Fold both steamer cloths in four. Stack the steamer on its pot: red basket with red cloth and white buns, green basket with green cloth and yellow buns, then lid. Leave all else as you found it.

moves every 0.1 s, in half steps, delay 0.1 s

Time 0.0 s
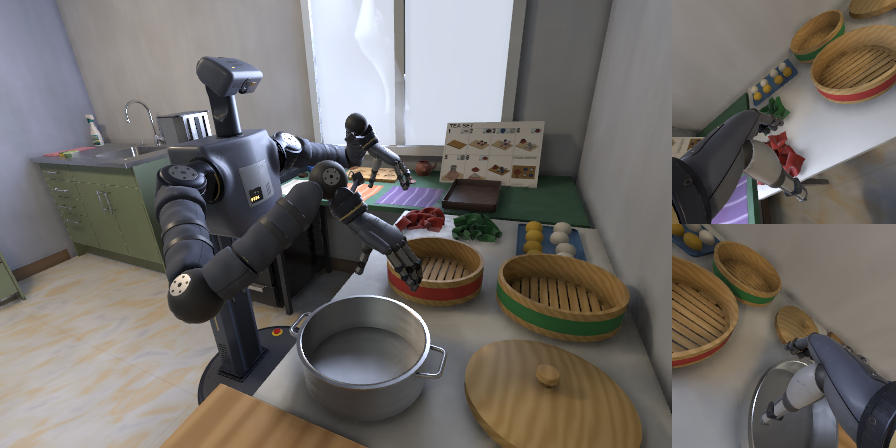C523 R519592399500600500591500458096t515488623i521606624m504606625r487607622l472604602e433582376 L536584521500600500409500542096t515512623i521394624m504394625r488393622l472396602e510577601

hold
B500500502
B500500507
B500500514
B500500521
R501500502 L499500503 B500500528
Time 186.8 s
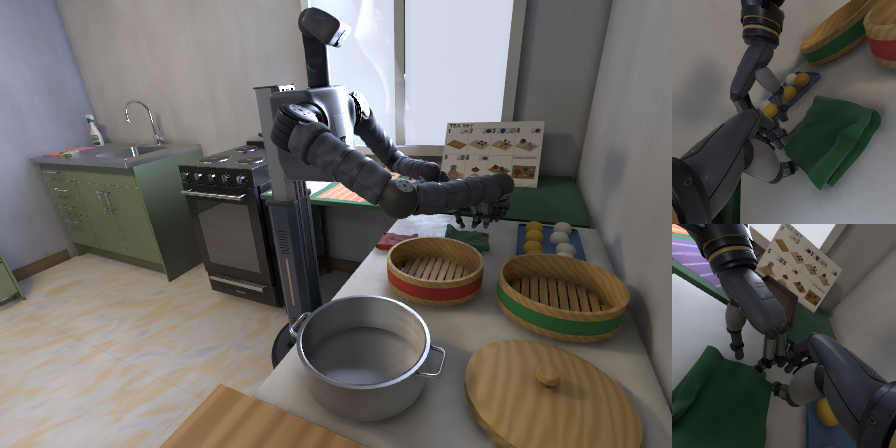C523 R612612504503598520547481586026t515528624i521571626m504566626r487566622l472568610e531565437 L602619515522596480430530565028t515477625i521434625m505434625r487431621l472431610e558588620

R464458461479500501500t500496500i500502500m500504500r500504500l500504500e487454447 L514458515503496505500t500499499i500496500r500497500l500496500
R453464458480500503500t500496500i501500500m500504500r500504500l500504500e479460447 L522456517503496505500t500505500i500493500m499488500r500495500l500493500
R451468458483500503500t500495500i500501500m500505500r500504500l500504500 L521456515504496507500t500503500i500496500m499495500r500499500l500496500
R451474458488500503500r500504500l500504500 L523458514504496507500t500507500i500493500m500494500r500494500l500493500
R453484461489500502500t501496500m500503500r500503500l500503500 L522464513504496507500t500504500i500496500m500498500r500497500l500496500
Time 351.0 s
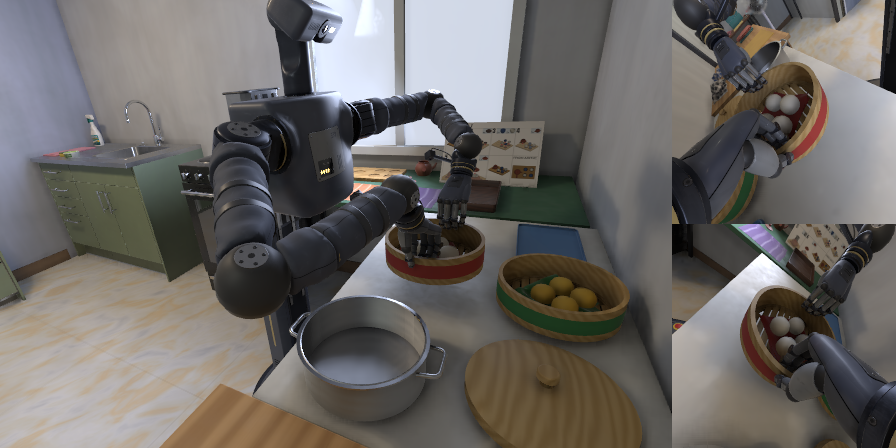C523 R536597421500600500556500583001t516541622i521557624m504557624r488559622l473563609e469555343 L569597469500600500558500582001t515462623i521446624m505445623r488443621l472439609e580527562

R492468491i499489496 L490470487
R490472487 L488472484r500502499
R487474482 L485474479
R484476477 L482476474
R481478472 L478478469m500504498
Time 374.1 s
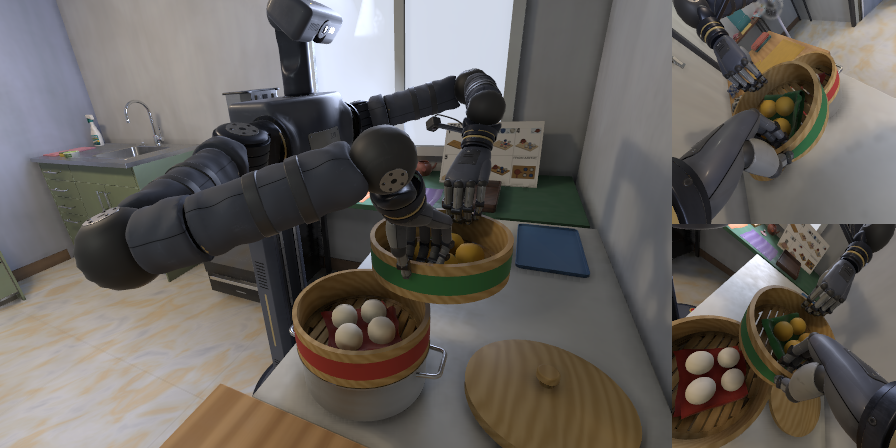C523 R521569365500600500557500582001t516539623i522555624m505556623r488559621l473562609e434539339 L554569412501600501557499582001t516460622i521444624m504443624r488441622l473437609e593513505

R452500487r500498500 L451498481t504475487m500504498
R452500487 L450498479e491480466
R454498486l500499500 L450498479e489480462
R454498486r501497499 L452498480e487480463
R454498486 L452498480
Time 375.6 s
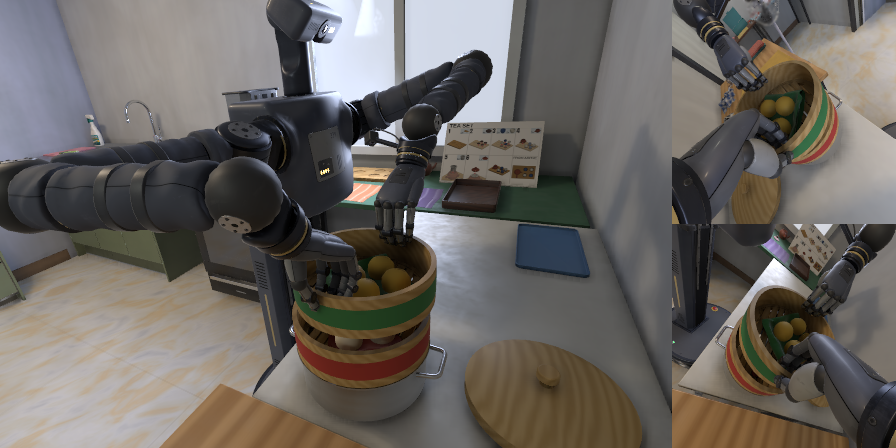C523 R487573353500600500557500582001t516539623i522555624m505555623r488558622l473562609e402525354 L521573400501600501557499582001t516460622i521444624m504443624r487441622l473436609e583503479

R492504502 L490504495
hold
hold
hold
R502502503 L500500496
R502506503 L500504496
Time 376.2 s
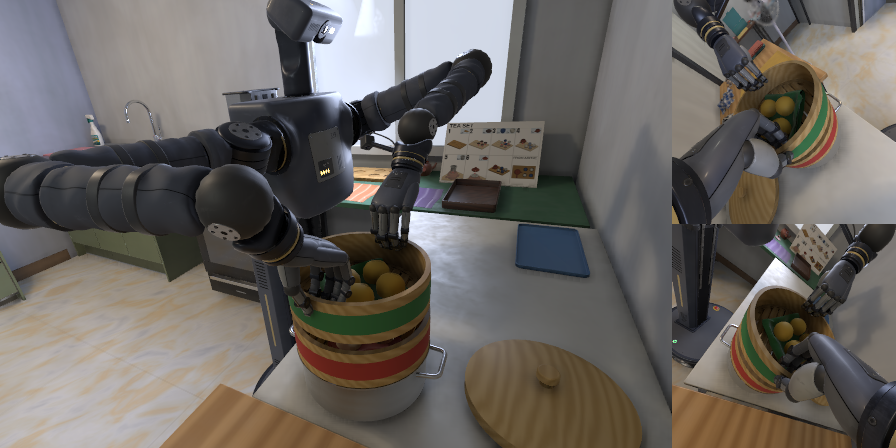C523 R486574353500600500557500582001t516539623i522555624m505555623r488558622l473562609e401524354 L520574400501600501557499582001t516460622i521445624m504443624r487441622l473436609e582503478

R504508502 L500506496
R504508502 L500506496
R502504503
hold
hold
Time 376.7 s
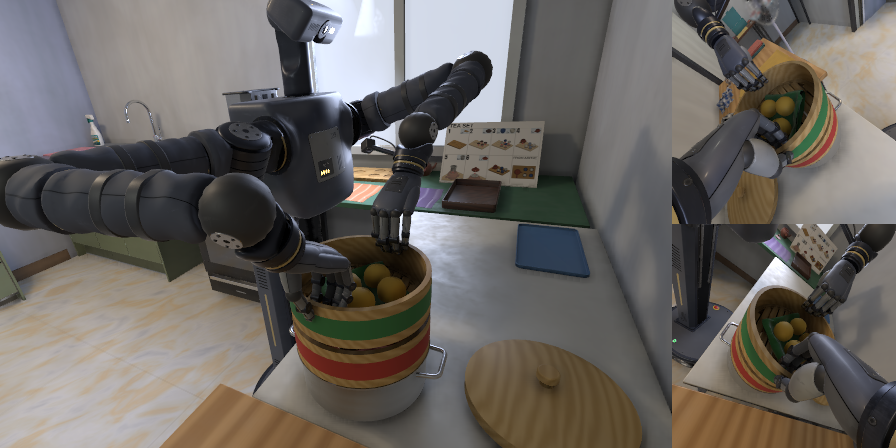C523 R486576353500600500557500582001t516539623i522555624m505555623r488558622l473562609e401525354 L520576400500600501557499582001t516460622i521445624m504443624r487441622l473436609e582504478

L498498497
R500502504 L498500497
R502504503 L498502497
R502504503 L498504497
R502504503 L498504497
R500504504 L498502497
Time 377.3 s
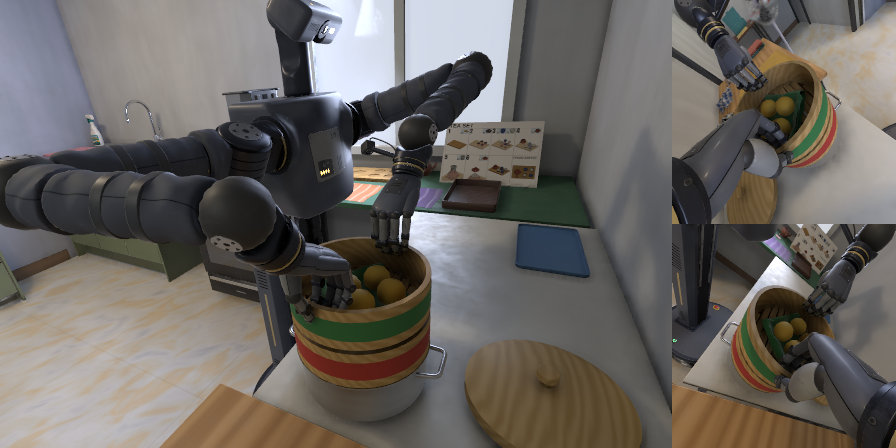C523 R486577353500600500557500582001t516539623i522555624m505555623r488558622l473562609e401525354 L520577400500600501557499582001t516460622i521445624m504443624r487441622l473436609e582504477

R501504506m500496498r500498499 L499502498
R501504506 L499502498i500511495l499502500
R502504503 L500504496
R502504503 L500504496
R502504503
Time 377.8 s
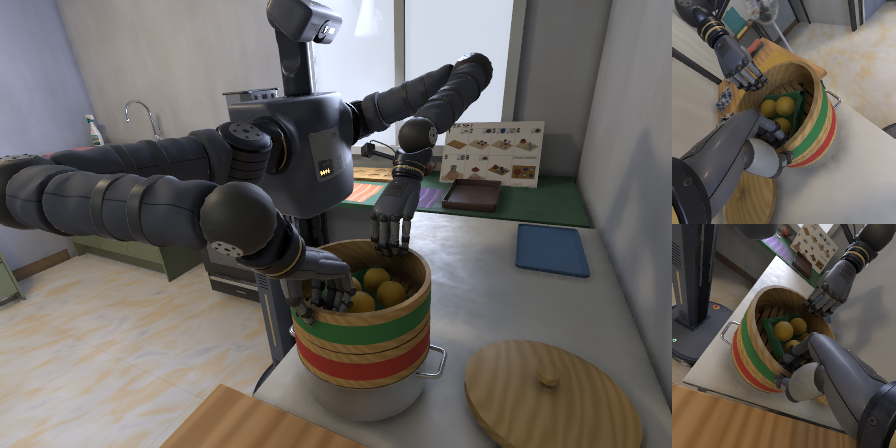C523 R486578353500600500557500582001t516539623i522555624m504555623r488558622l473562609e401525354 L520578400500600501557499582001t516460622i522445624m504443624r487441622l473436610e583505477

L498502497
R500502504 L498502497
R500506504 L498504497
R502506503
R500500500 L500500500500500500500
R501500502 L499500498
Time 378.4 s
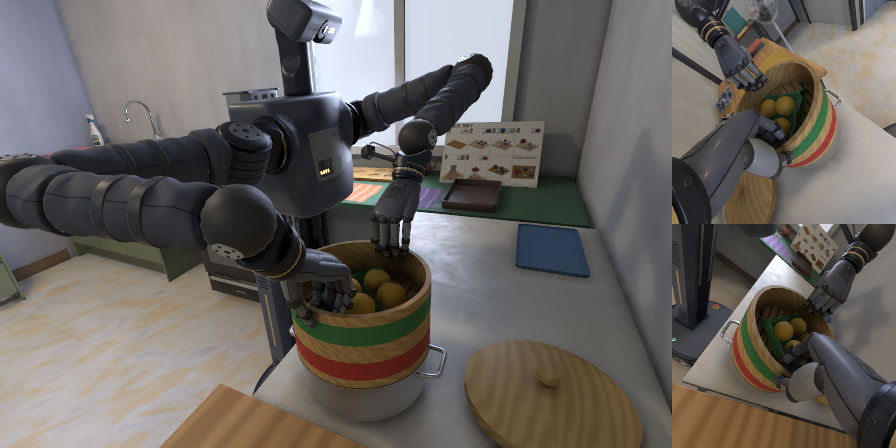C523 R486579353500600500557500582001t516539623i522555624m504555623r488558621l473562609e401525354 L520579400501600500557499582001t516460622i522445624m504443624r487441622l473436610e583505477

Rt503526488i498489495
hold
Ri499489495
hold
R502500503t503522489i500491496 Lt504477489i498509496m500503499
Rt502518492i500494497m500497499r500499500 L497500495498498501500t504481492i499507497m500502500r500502500l500502500
Rt501512495i500496498m500499499 Lt503487495i499505498m500501500r500501500
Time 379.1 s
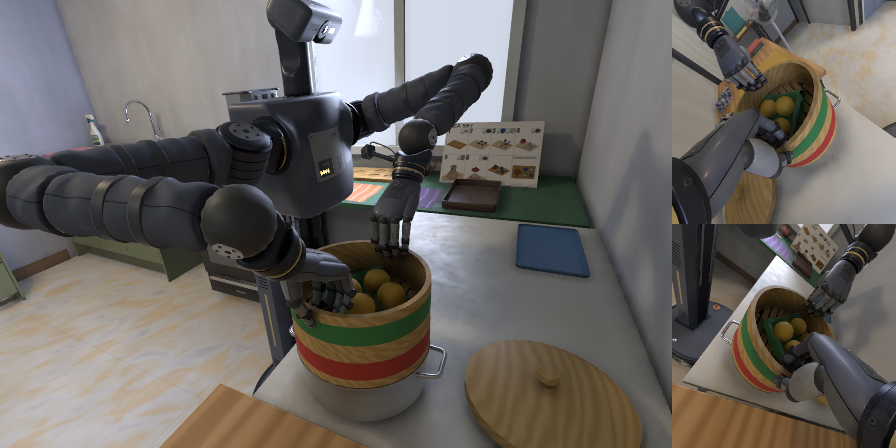C523 R486579353500600500557500582002t516539623i520555623m504555623r488558622l473562609e401525354 L520579400501600500557499582002t516461622i521445624m504443624r487441622l473437610e583505477

Rt500505499i500499500m500499500r500499500l500499500 L494500494t501495499i501501500l500501500
Rt500499500i500501500m500501500r500501500l500501500 Lt500500499i501499500m500499499r500499500l500499500
Rt500499500i500503500m500503500r500503500l500503500 L495500496499498503500t500500499i501497500m500498499r500497500l500497500
Rt500498499i500504500m500504500r500505500l500505500 Lt501500499i500496500m500496500r500496500l500495500
Rt500495500i500506501m500506501r500507500l500506500 Lt501501499i500495500m500495500r500495500l500495500
